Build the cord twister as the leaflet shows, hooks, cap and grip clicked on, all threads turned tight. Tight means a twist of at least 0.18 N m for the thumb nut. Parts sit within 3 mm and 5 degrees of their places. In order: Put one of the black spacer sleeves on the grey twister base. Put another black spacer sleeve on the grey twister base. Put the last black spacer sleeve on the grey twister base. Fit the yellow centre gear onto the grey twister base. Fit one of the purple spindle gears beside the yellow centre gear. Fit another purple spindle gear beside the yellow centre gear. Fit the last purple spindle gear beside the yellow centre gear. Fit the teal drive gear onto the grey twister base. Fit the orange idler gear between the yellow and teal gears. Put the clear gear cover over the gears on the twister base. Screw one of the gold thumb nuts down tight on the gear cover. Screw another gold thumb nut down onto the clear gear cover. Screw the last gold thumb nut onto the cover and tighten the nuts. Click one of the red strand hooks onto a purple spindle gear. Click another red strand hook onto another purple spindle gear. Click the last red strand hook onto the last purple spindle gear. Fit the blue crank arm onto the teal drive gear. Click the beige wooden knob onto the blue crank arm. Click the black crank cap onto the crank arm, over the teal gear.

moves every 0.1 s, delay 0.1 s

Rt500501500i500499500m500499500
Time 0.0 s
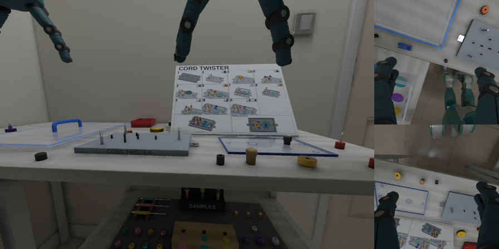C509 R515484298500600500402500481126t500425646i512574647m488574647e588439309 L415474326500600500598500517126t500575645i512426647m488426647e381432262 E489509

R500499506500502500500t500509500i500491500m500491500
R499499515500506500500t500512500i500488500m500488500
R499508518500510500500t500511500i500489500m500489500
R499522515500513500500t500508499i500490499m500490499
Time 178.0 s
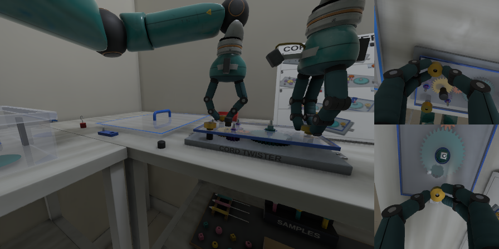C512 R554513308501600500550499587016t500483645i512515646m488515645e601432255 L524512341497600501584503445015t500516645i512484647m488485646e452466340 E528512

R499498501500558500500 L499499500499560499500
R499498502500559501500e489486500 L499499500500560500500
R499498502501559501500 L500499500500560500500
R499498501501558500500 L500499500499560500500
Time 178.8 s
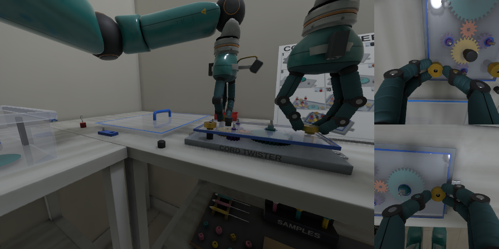C512 R554513309501600499591499459016t500484645i512516646m488517646e594423255 L523512341501600503439502421015t500517646i512484647m488485646e449467340 E528512

R500499500 L501499500499556500500
L501499500499536500500
L501500499500514500500
hold
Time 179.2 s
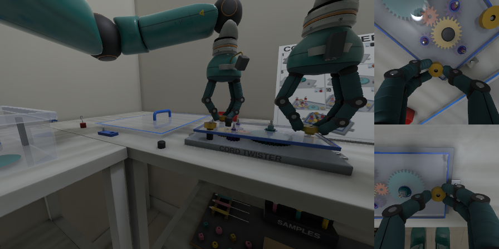C512 R554513309501600499591499458016t500484645i512516646m488517646e594423255 L523512341502600501402502483015t500517646i512485647m488486646e449467340 E528512

hold
Rt500507497i500494498m500495498 L501499499500499500500t500491497i500505498m500505498
Rt500502499i500498499m500498499 L501500499500497500500t500497499i500502499m500502499
Rt500499500i500501500m500501500 L501500500500495500500t500501500i500499500m500499500
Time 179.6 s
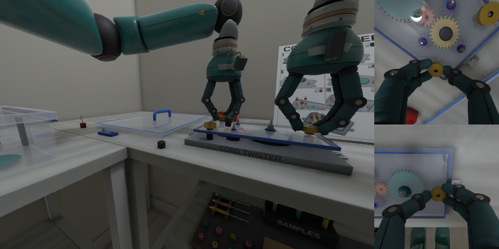C512 R554513309501600499591499458016t500484645i512516646m488517646e594423255 L523512341502600502401502485015t500518646i512485647m488486646e448467340 E528512

Rt500498500i500502500m500502500 L501500500500490500500t500502500i500498500m500498500
R500499500500499500500t500498500i500502500m500502500 L501500499500471500500t500503500i500496500m500497500
R500500500500498500500t500498500 L500501499500451500500t500503500i500496500m500496500
R501501500500496500500m500501500 L500501499500442500500t500502499e502496500
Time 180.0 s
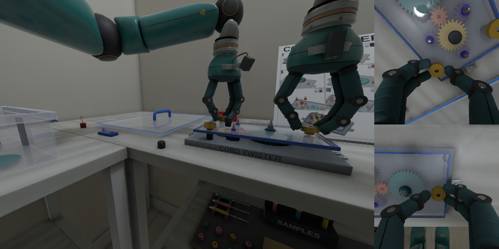C512 R554513309501600499591499459021t500481645i512519647m488520646e594423255 L524512341502600502410503456022t500522646i512482647m488483646e449467340 E528512

R501501500500491500500 L500500500500441500500
R500501499500472500500 L501499500500440500500
R500501499500453500500e509510501 L501500500501440501500m500499500
R500501499500444499500 L501501500501440501500t500499500m500499500
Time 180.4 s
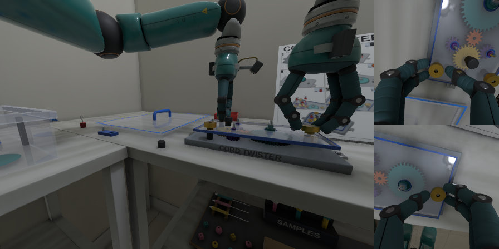C512 R554513309501600500599499487022t500480645i512519647m488520646e595424255 L524512341500600503477502403026t500523646i512480647m488481646e450466340 E528512

R500500499500442499500i500501500m500499500 L501500500500440500500m500499500
R501500499499442500500e509512500 L501500500500439500500m500499500
R501500500499442500500t500499500 L501500500501440500500
R501500500500442500500i500501500m500501500 L500500501501440500500
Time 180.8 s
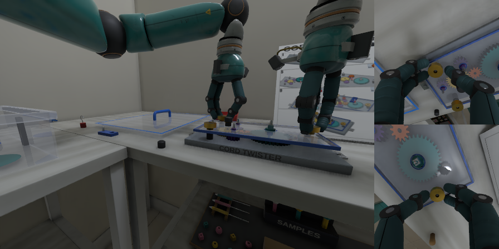C512 R554513309501600500568499574023t500480645i512520647m488520646e600431255 L524512341497600501569503427025t500522646i512480647m488479646e452466340 E528512

R501500500500441500500e508510500 L500499501500440500500e500496500
R501500500500441500500t500499500 L500500501500440501500
R500500500500442499500 L500500501500440501500
R501501499500442499500e505509500 L500501501501440500500
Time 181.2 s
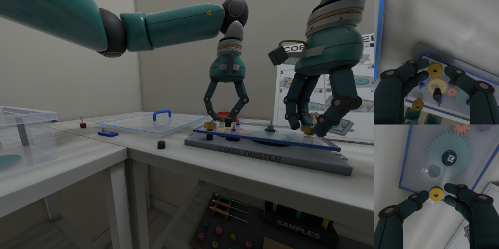C512 R554513309500600501499499600025t500478645i512520647m488521646e603435255 L524512341497600499600503496025t500522646i512480647m488479646e452465340 E528512

R501500500500442500500t500501500 L500500501501440500500
R500500500500441500500 L499500501500440500500
R500500501500441500500t500500501e504511502 L500500501500440500500
R501500501499442499500 L499500500500440501500
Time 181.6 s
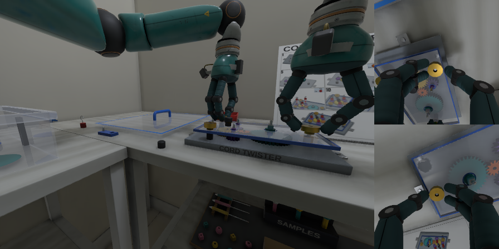C512 R554513309499600501423498564025t500479645i512520647m488521646e606439255 L524512342499600497567503575025t500522646i512480647m488479646e451465340 E528512

R500500501500442499500e502508502 L499500500500440501500e496495500
R500501500500441500500 L499500500500440500500
R500500500500441500500e501507502 L499499500501439500500
R500500501500442499500 L499500500500440501500
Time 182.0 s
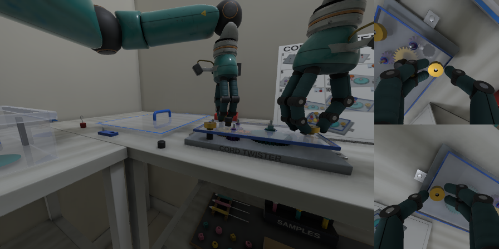C512 R554513309499600500401499484025t500478646i512521647m488521646e607443256 L524512342501600497484503599025t500522646i512480647m488479646e449464340 E528512

R499500501500442499500 L499500500500440501500
R500501501499442500500e501507502 L499500499500440500500
R500500501499442500500 L500500499501444500500
R499500500500442500500 L500500500500465500500
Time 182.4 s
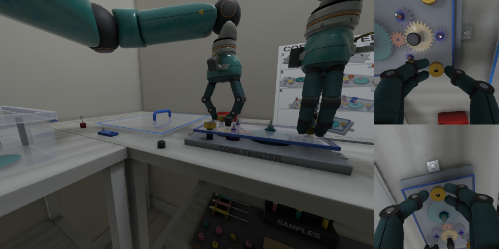C512 R554513309499600499447499415025t500478646i512521647m488521646e607447257 L523512341503600499414503551025t500522646i512480647m488479646e448463340 E528512

R499500500500441500500e500506502 L500500500500487500500
R499500500500441500500 L500500500
R499499500500445500500 L500500500500500500500
R500500499500465500500
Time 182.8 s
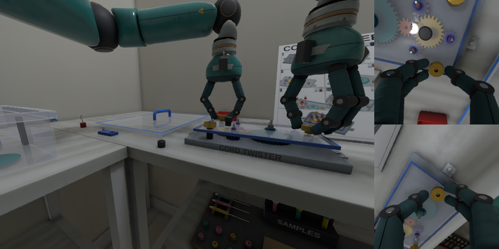C512 R554513309500600499530499405025t500478646i512521647m488521646e608449258 L524512341503600500405503532025t500522646i512480647m488479646e448462340 E528512

hold
R500500500
hold
Rt500505500i500496500m500497501
R500500500500502500500t500506500i500495500m500496501
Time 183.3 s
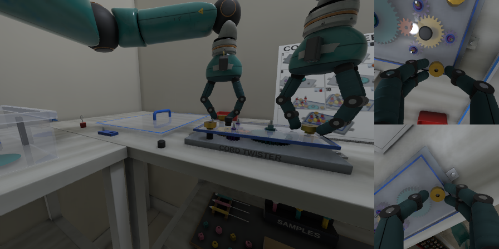C512 R554513309500600499549499413025t500478646i512520647m488521646e608451258 L524512341503600500405503532025t500522646i512480647m488479646e448462340 E528512

R499500500500504500500t500506499i500495500m500496500
R499500500500505500500t500501500i500495500m500494500
R500501500500508500500t500506498i500496499m500495499e499497500
R500500500500525500500t500518492i500487495m500487495
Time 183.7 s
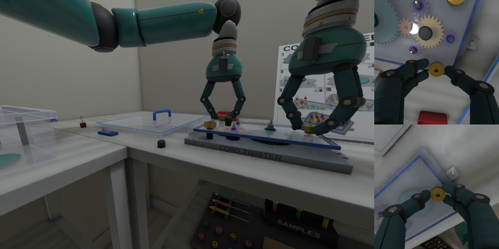C512 R554513309500600499543499410018t500482646i512517647m488517647e608451258 L524512341503600500405503532025t500522646i512480647m488479646e447462340 E528512

R500500501501544500500t500529485i500479490m500479490e499494499
R501500500500554500500t500531482i500476488m500477488
R501499500500556500500t500530483m500477489e499491498
R500499500500557500500
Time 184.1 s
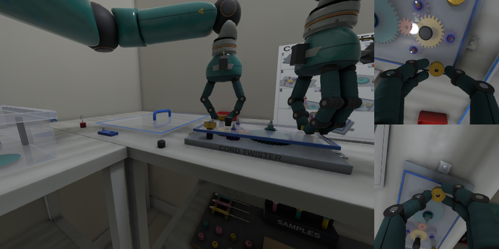C512 R554513309499600499482499402013t500485645i512515646m488515646e608449258 L524512341503600500405503532025t500522646i512480647m488479646e448462340 E528512

R500499499501557500500
R500499499501556500500e500493497
R499499500500556500500e498488497
R499499500500556501500
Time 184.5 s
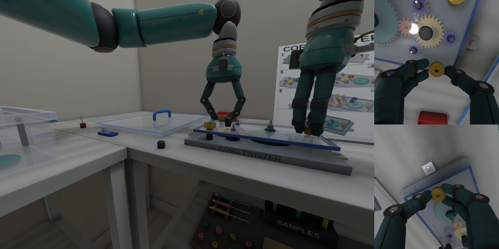C512 R555513309499600500415499447013t500485645i512515646m488515646e607446257 L524512341503600500405503532025t500522646i512480647m488479646e447462340 E528512

R499499500501556501500
R499499500501557500500e498491498
R498499500500557500500
R498499501500556500500e495488499
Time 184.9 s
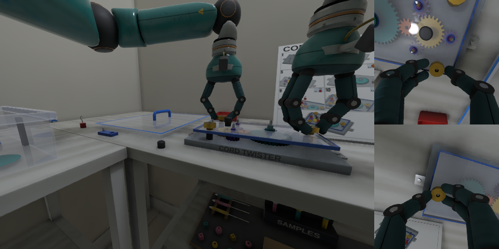C512 R555513309499600501404499527013t500485645i512515646m488515646e607443256 L524512341503600500405503532025t500522646i512480647m488479646e447462340 E528512

R498499501501556501500 L500500500
R498498501501556500500
R498498502501556500500e494489500
R498499502501556500500
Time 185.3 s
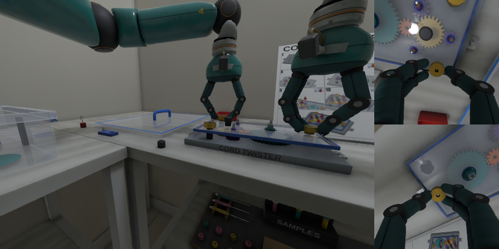C512 R554513308500600501455500589013t500485645i512515646m488515646e605438255 L524512341503600500405503532025t500522646i512480647m488479646e447462340 E528512

R499498502501556501500e494488499
R499498502501556501500
R499498503501556500500
R499498503501557500500e491487500
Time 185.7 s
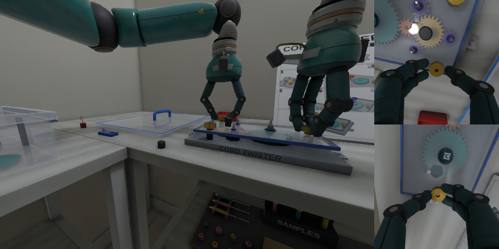C512 R554513308501600501544499590013t500485645i512515646m488515646e602433255 L524512341503600500405503532025t500522646i512480647m488479646e448462340 E528512

R499498503501557500500
R500498503501556500500
R500498503501553501500e491489500
R500498502501534500500
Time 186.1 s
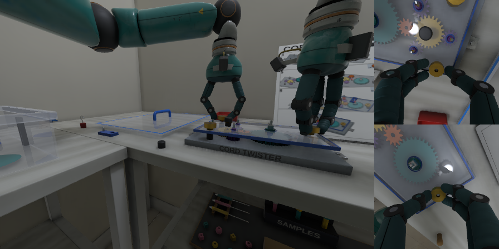C512 R554513308501600500592499539013t500485645i512515646m488515646e599430256 L524512341503600500405503532025t500522646i512480647m488479646e448462340 E528512

R500498502500513500500
hold
hold
R501498502501513500500 L499500500500502500500t500496500i500504500m500504500
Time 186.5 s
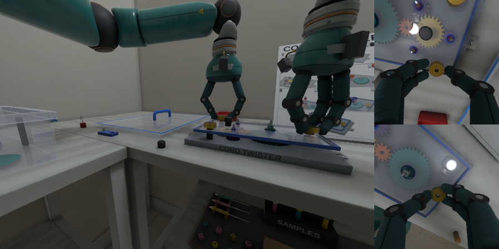C512 R553513309501600499598499520013t500485645i512515646m488515646e598428256 L524512341503600500405503532025t500522646i512480647m488479646e448462340 E528512

R501498502501526500500 L499500499500504500500t500495500i500505500m500505500
R500498502500531500500 L499500499500504500500t500495500i500505500
R500498502500530500500e493492500 L500500499500508500500t500500499i500505500m500505500
R501498501500520500500 L500500500500527500500t500498500i500501500m500501500
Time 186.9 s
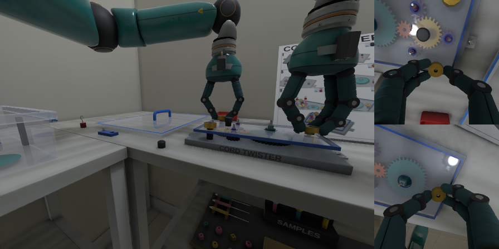C512 R553513309501600499599499486013t500485645i512515646m488516646e597426256 L523512341503600500407503537019t500519646i512483647m488483647e447462340 E528512

L500500500499548500500t500487495i500510496m500508497
L501500500499558500500t500475489i500518492m500516493e503500500
L501500500500560500500t500473486i500520491m500520491
L501499500500560499500t500472484i500520490m500521490
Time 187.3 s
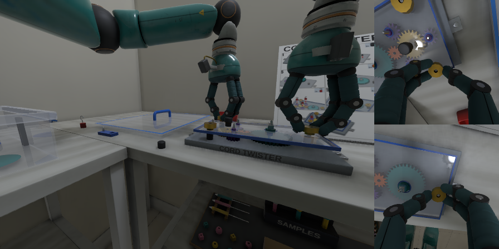C512 R554514309501600499597499474014t500485645i512514646m488516646e595425255 L523512341501600497462503592014t500516645i512486646m488485646e448463340 E528512

L501499499500560499500t500471484i500521490m500522490
L501499499500560500500
L502499499500560500500
L501499498500560500500
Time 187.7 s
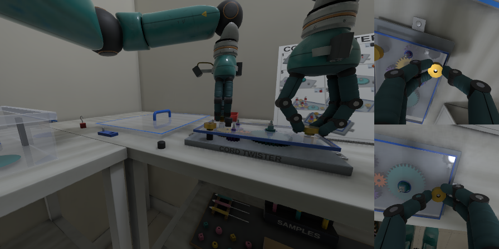C512 R554514309501600499597499474014t500485645i512514646m488516646e595425255 L524512342499600497537503593013t500516645i512486646m488486646e450464340 E528512

L501499498500561499500
L501499498499561500500
L501499498499560500500e504499500
L500499498500560500500
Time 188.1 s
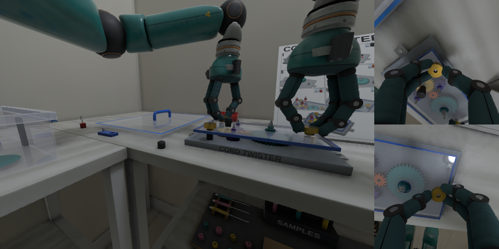C512 R553514309501600499597499474014t500485645i512514646m488516646e595425255 L524512341497600498598504520013t500516645i512486646m488486646e452465340 E528512

L500499498500560499500
L500499498500561499500
L499499498500560500500
L499499498500560500500
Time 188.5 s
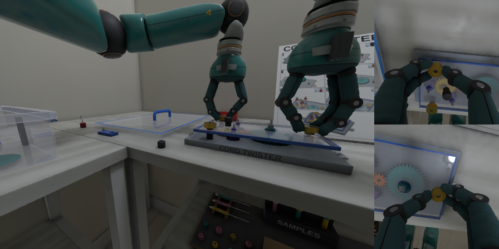C512 R554513309501600499597499474014t500485645i512514646m488516646e595425255 L524512341497600501584503445013t500516645i512486646m488486646e452466340 E528512

L499499499499560500500e497498500
L499499499499561500500
L499499499500560499500
L499499499499560499500
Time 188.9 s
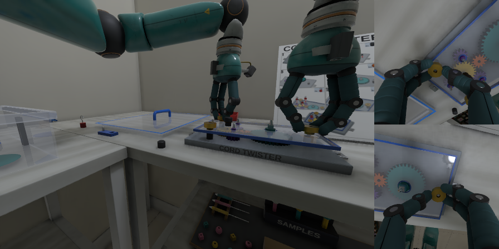C512 R554513309501600499597499474014t500485645i512514646m488516646e595425256 L524512341498600503511503401013t500516645i512486646m488485646e451466340 E528512

L499498500499560500500
L499498500500560500500
L500499500500560499500
L500499500499560500500
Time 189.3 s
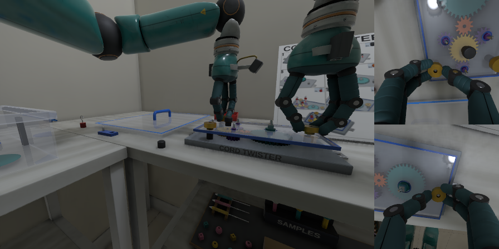C512 R554513309501600499597499474014t500485645i512514646m488516646e595425255 L523512341501600503431503428013t500516645i512486646m488485646e449467340 E528512

L500498500499557500500e499499500
L500498500500536500500
Lt500472485m500523489
L501498499500502500500
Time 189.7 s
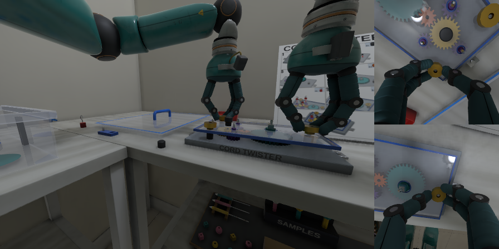C512 R554513309501600499597499475014t500485645i512514646m488516646e596425255 L523512341503600501401503485013t500516645i512486646m488485646e448467340 E528512

hold
Rt500523489i500483493m500481492 Lt500478489i500516493m500517492
Rt500508497i500494498m500493498 L501499499500499500500t500492497i500506498m500506498
R500497500t500499500i500501500m500501500 L501499500500498500500t500501500i500499500m500499500
Rt500498500i500502500m500502500 L501499500500496500500t500502500i500498500m500498500
R500496500t500497500i500503500m500503500 L501500500500490500500t500502500i500497500m500497500
